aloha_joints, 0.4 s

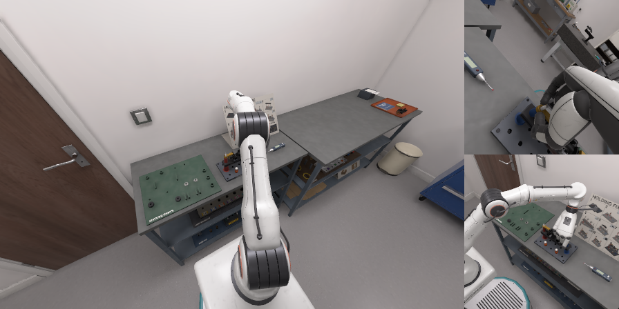R joints 23 47 62 -66 127 95, 565 -314 117, -2 6 -100, -95 -30 1, 9, tips 25 46 155, 25 87 156, 9 64 89, -14 60 80, -31 60 72. Torso joints 525. Base. Head -28 45. Camera 14 116 745, 63 -34 -70, -47 -88 0
[0.401, 0.819, 1.091, -1.159, 2.216, 1.658, 0.06, 0.025, 0.046, 0.155, 0.025, 0.087, 0.156, 0.009, 0.064, 0.089, -0.014, 0.060, 0.080, -0.031, 0.060, 0.072, 0.525, 0.000, 0.000, 0.000, -0.493, 0.778]

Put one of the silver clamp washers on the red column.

[0.401, 0.817, 1.089, -1.162, 2.221, 1.654, 0.11, 0.024, 0.041, 0.155, 0.024, 0.092, 0.156, 0.008, 0.063, 0.101, -0.014, 0.058, 0.088, -0.031, 0.057, 0.078, 0.525, 0.000, 0.000, 0.000, -0.492, 0.778]
